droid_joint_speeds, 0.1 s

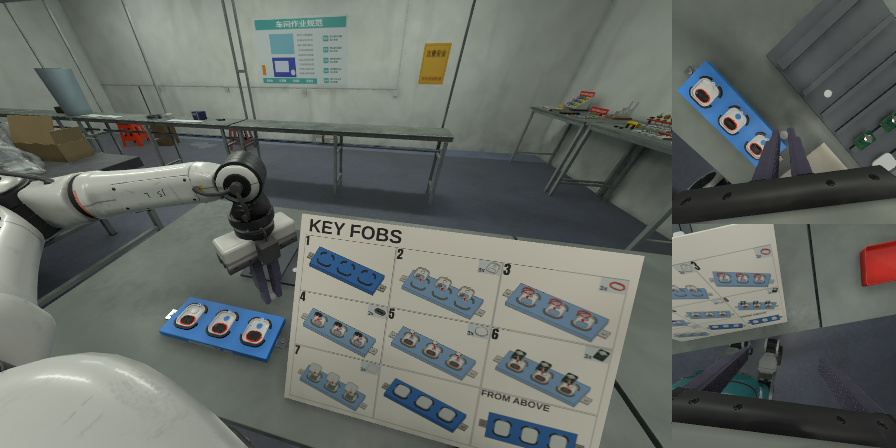R joints 130 51 -88 119 -50 106 -106, 300 -200 1072, 0 0 -100, 0 -100 0, 128. L joints 96 79 -88 129 -84 95 126, 332 323 878, 0 0 -100, 97 -25 0, 15. Torso joints 277. Base. Camera 145 47 1264, 70 44 -57, 53 -85 0

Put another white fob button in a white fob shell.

[0.03, 0.01, 0.02, 0.03, 0.03, 0.00, 0.03, 0.00, 0.01, 0.03, 0.01, 0.04, 0.01, 0.01, 0.01, 0.89, 0.000, -0.021, 0.000, 0.00]
